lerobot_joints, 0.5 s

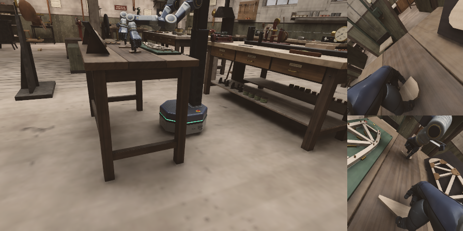R joints -25 56 44 50 1 -89 -81, 605 -29 904, 0 0 -100, 27 96 0, 32, tips 14 14 124, 15 79 125, 7 43 74, -10 40 66, -21 40 59. L joints 15 59 -51 41 7 -99 106, 616 311 878, 0 0 -100, 5 -100 0, 28, tips 15 -16 124, 15 -75 125, 6 -44 70, -10 -41 62, -21 -40 56. Torso joints 629. Base. Camera 1001 1885 1067, -39 -83 -40, -91 41 5
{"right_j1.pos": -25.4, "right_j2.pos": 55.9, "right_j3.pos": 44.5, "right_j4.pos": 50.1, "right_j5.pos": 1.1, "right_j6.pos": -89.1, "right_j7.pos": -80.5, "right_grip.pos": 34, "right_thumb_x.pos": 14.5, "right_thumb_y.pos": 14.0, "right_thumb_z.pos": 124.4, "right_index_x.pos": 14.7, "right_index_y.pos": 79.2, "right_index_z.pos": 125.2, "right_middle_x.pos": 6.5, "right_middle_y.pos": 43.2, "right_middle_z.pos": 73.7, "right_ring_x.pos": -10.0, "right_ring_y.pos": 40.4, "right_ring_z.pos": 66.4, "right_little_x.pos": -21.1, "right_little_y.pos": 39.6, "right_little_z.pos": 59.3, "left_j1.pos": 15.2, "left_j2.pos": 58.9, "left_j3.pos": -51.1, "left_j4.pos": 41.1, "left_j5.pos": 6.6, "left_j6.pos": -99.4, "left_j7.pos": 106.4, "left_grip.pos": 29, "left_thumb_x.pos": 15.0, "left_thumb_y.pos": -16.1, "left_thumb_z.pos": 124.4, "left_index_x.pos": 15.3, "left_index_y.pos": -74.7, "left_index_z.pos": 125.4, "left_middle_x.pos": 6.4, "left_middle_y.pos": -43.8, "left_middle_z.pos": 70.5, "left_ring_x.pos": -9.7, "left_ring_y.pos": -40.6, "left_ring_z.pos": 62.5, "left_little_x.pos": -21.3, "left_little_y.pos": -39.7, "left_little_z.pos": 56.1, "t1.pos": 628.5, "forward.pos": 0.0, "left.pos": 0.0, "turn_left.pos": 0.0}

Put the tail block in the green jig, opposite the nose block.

{"right_j1.pos": -25.4, "right_j2.pos": 55.9, "right_j3.pos": 44.5, "right_j4.pos": 50.1, "right_j5.pos": 1.1, "right_j6.pos": -89.0, "right_j7.pos": -80.5, "right_grip.pos": 34, "right_thumb_x.pos": 14.5, "right_thumb_y.pos": 13.7, "right_thumb_z.pos": 124.4, "right_index_x.pos": 14.8, "right_index_y.pos": 79.4, "right_index_z.pos": 125.2, "right_middle_x.pos": 6.5, "right_middle_y.pos": 43.2, "right_middle_z.pos": 73.5, "right_ring_x.pos": -10.1, "right_ring_y.pos": 40.6, "right_ring_z.pos": 65.8, "right_little_x.pos": -20.8, "right_little_y.pos": 39.6, "right_little_z.pos": 59.5, "left_j1.pos": 29.3, "left_j2.pos": 55.6, "left_j3.pos": -57.6, "left_j4.pos": 68.8, "left_j5.pos": 7.3, "left_j6.pos": -104.6, "left_j7.pos": 89.3, "left_grip.pos": 13, "left_thumb_x.pos": 16.0, "left_thumb_y.pos": -34.9, "left_thumb_z.pos": 121.2, "left_index_x.pos": 16.9, "left_index_y.pos": -56.7, "left_index_z.pos": 121.3, "left_middle_x.pos": 6.4, "left_middle_y.pos": -43.8, "left_middle_z.pos": 65.1, "left_ring_x.pos": -9.7, "left_ring_y.pos": -41.1, "left_ring_z.pos": 58.2, "left_little_x.pos": -21.0, "left_little_y.pos": -40.8, "left_little_z.pos": 53.1, "t1.pos": 629.1, "forward.pos": 0.0, "left.pos": 0.2, "turn_left.pos": 0.0}
